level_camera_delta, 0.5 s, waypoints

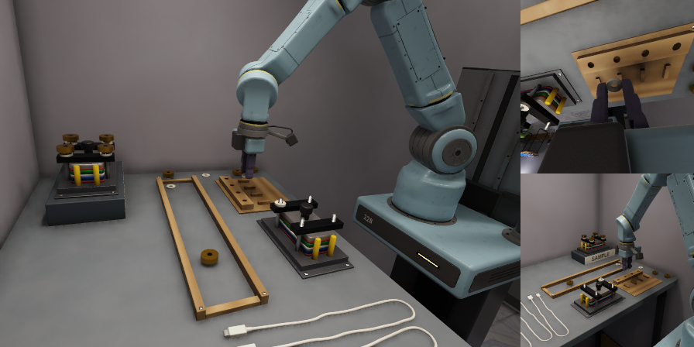R -1 241 657, 0 100 0, -40 0 92, 19. Camera 318, 4 34 94, 99 -11 0

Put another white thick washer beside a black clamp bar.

R598467416500500500490
